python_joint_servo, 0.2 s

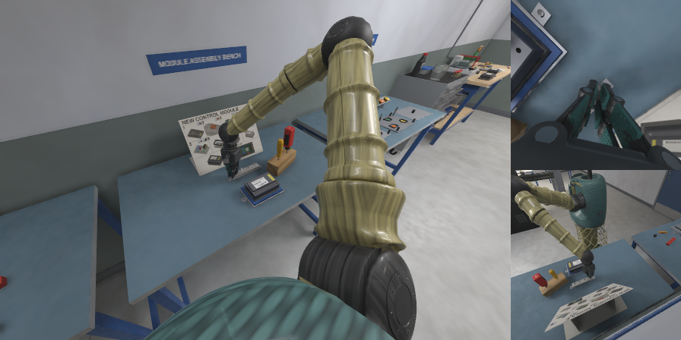R joints 137 46 13 109 -66 -47 -78, 672 -424 903, 0 1 -100, 94 34 1, 8. Torso joints 659. Base. Head -43 42. Camera 111 -58 1514, 54 -51 -67, -68 -73 0
arm.servo_j([2.389, 0.801, 0.234, 1.910, -1.148, -0.816, -1.353])
arm.gripper.move(0.008)
torso.move(0.659)
base.move(0.000, 0.000, 0.000)
head.move(-0.751, 0.734)

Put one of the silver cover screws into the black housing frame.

arm.servo_j([2.416, 0.807, 0.235, 1.916, -1.140, -0.838, -1.358])
arm.gripper.move(0.000)
head.move(-0.749, 0.734)
